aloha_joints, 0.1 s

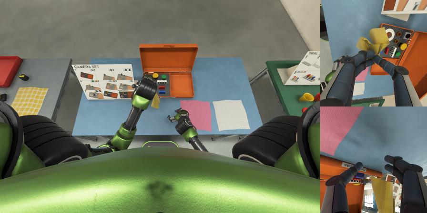R joints -30 -31 110 -43 -48 -74, 363 -98 87, 37 38 -85, -72 69 0, 50, tips 0 -34 145, 12 33 147, -12 33 146. L joints -32 -6 129 -27 -80 -147, 453 61 287, 18 -2 -98, 98 10 18, 0, tips 0 7 143, 12 -5 145, -12 -6 145. Torso joints 823. Base. Head 0 69. Camera 88 -1 953, 36 0 -93, 0 -100 0
[-0.555, -0.097, 2.248, -0.474, -1.393, -2.574, 0.00, 0.000, 0.007, 0.143, 0.012, -0.005, 0.145, -0.012, -0.006, 0.145, -0.526, -0.533, 1.928, -0.754, -0.831, -1.284, 0.39, 0.000, -0.034, 0.145, 0.012, 0.033, 0.147, -0.012, 0.033, 0.146, 0.823, 0.000, 0.000, 0.000, 0.000, 1.199]

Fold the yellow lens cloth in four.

[-0.565, -0.090, 2.281, -0.494, -1.419, -2.577, 0.00, 0.000, 0.003, 0.142, 0.012, -0.002, 0.144, -0.012, -0.003, 0.144, -0.526, -0.532, 1.928, -0.754, -0.832, -1.284, 0.39, 0.000, -0.034, 0.145, 0.012, 0.033, 0.146, -0.012, 0.033, 0.146, 0.823, 0.000, 0.000, 0.000, 0.000, 1.197]
